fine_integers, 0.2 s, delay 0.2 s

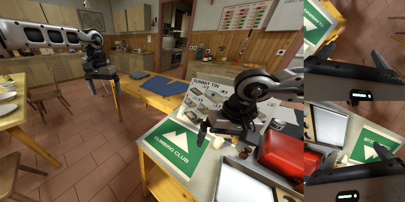R 365 -171 195, 0 0 -100, 0 100 0, 110. L 503 280 279, 0 0 -100, 0 100 0, 110. Base. Head 9 31. Camera 129 13 488, 84 13 -52, 15 -99 0
36538,-17108,19475,-5,31414,29,11000,50250,28026,27900,17,-31394,-14,11000,0,0,0,1513,5486

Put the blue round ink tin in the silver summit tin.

36525,-17017,19471,-5,31419,6,11000,50234,28112,27903,18,-31414,4,11000,-2,-1,-1582,1513,5481
